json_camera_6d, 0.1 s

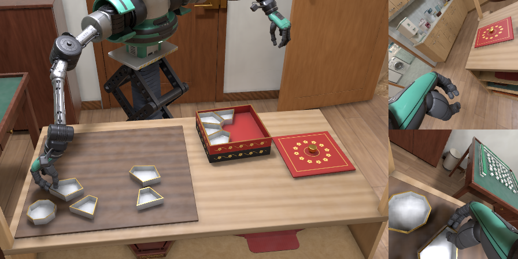R -473 185 1338, 17 81 56, -98 6 21, 12, tips 15 33 125, 23 61 125, 6 60 126, -10 41 66, -22 39 60. L 372 -380 1795, 1 81 59, -78 -36 51, 13, tips 15 -33 124, 24 -60 125, 7 -61 125, -10 -40 66, -22 -39 60. Base. Camera 965, 0 -81 -59
{"right": {"position": [-0.473, 0.185, 1.338], "rotation": [-0.138, 0.579, -0.804, -0.975, 0.063, 0.213], "gripper": 0.012, "thumb": [0.015, 0.033, 0.125], "index": [0.023, 0.061, 0.125], "middle": [0.006, 0.060, 0.126], "ring": [-0.010, 0.041, 0.066], "little": [-0.022, 0.039, 0.060]}, "left": {"position": [0.372, -0.380, 1.795], "rotation": [-0.625, 0.466, -0.627, -0.781, -0.362, 0.509], "gripper": 0.013, "thumb": [0.015, -0.033, 0.124], "index": [0.024, -0.060, 0.125], "middle": [0.007, -0.061, 0.125], "ring": [-0.010, -0.040, 0.066], "little": [-0.022, -0.039, 0.060]}, "base": [0.000, 0.000, 0.000]}

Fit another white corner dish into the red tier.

{"right": {"position": [-0.472, 0.185, 1.338], "rotation": [-0.137, 0.579, -0.804, -0.975, 0.064, 0.212], "gripper": 0.009, "thumb": [0.015, 0.036, 0.125], "index": [0.023, 0.058, 0.125], "middle": [0.006, 0.058, 0.126], "ring": [-0.010, 0.041, 0.065], "little": [-0.021, 0.039, 0.059]}, "left": {"position": [0.372, -0.380, 1.795], "rotation": [-0.625, 0.466, -0.627, -0.781, -0.362, 0.509], "gripper": 0.013, "thumb": [0.015, -0.033, 0.124], "index": [0.024, -0.060, 0.125], "middle": [0.006, -0.061, 0.125], "ring": [-0.010, -0.040, 0.066], "little": [-0.021, -0.039, 0.060]}, "base": [0.000, 0.000, 0.000]}
